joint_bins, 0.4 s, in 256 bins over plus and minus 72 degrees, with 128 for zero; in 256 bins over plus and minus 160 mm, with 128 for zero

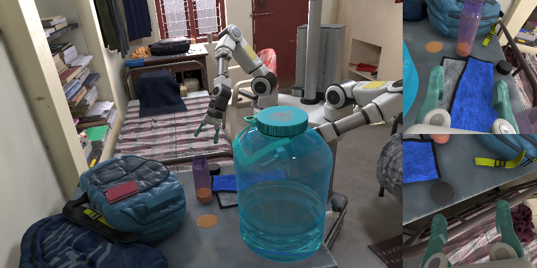R joints 81 32 81 133 86 -26 29, 474 -221 132, 62 -5 -78, 52 -73 45, 72. L joints 67 72 74 125 -22 -7 119, 509 53 126, 62 -70 -34, -75 -66 -2, 72. Torso joints 508. Camera 1311 515 717, -66 -60 -45, -63 77 -11

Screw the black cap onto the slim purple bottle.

89 157 116 83 175 69 75 255 100 142 121 107 125 109 131 255 127
